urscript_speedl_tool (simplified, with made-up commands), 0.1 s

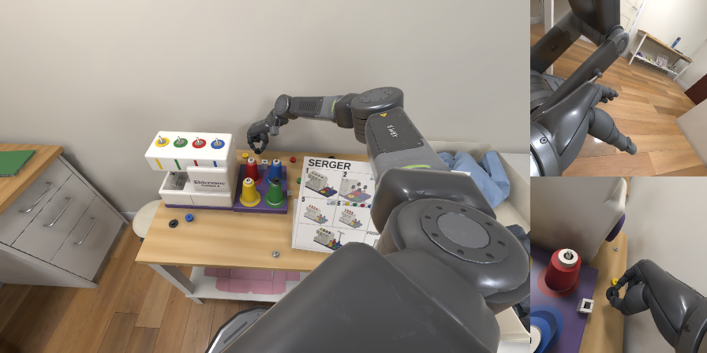R -24 568 632, 0 100 0, -95 0 30, 5, tips 15 32 124, 16 60 125, 6 44 66, -10 40 58, -21 40 53. L -218 880 -345, 12 47 -88, -99 3 -12, 96, tips 15 12 123, 21 -106 124, 4 -106 125, -13 -107 122, -28 -104 102. Base. Head -37 49. Camera 1419, 1 76 65, 100 -1 0

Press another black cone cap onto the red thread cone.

right: speedl(in_tool([0.128, -0.007, -0.152, 0.02, 0.07, -0.58]), a=5)
right: rq_move(255)
right: set_thumb([0.000, 0.000, 0.000])
right: set_index([0.000, 0.000, 0.000])
right: set_middle([0.000, 0.000, -0.015])
right: set_ring([0.000, 0.000, 0.000])
right: set_little([-0.002, 0.003, -0.010])
left: speedl(in_tool([0.000, 0.000, 0.000, 0.00, 0.00, 0.00]), a=5)
left: rq_move(0)
left: set_thumb([0.000, 0.000, 0.000])
left: set_index([0.000, 0.000, 0.000])
left: set_middle([0.000, 0.000, 0.000])
left: set_ring([0.000, 0.000, 0.000])
left: set_little([0.000, 0.000, 0.000])
set_base([0.000, 0.000, 0.00])
set_head([0.00, 0.00])
